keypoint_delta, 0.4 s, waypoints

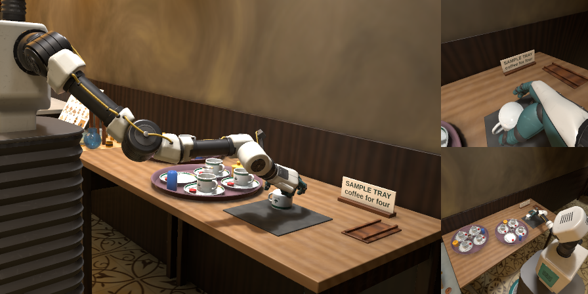R 221 451 1468, 4 71 70, 100 0 -6, 88, tips 15 -5 124, 24 98 126, 6 98 126, -10 40 66, -22 39 59. Base. Camera 1320, 1 22 98, 100 -5 0

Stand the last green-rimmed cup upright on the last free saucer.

R500526504523501497474501500t500512500i500488500m500487500r500500500l500500500 B500500500
